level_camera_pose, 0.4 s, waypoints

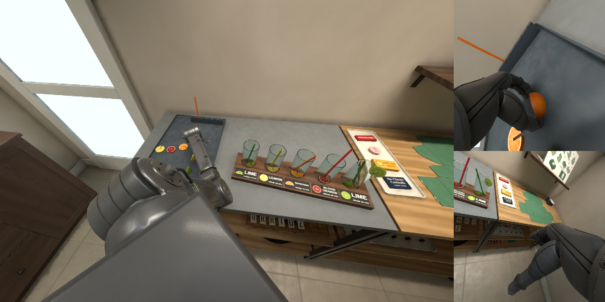R 508 277 -160, 0 100 0, 76 0 64, 81, tips 13 -10 103, 18 89 104, 3 90 105, -11 90 102, -24 88 86. L -168 608 601, -20 98 5, -5 4 -100, 47, tips 12 -10 104, 20 -71 105, 5 -68 105, -8 -34 54, -18 -33 49. Base. Head 50 48. Camera 1486, 0 74 67, 100 0 0
R627569210500600500576500564081t500500500i500500500m500500500r500500500l500500500 L458652400480598505495504400047t500500500i500500500m500500500r500500500l500500500 B500500500 E500500

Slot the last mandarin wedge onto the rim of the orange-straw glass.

L458650400480598505495504400043t502498500i499503500m500499500r500500497l500499498
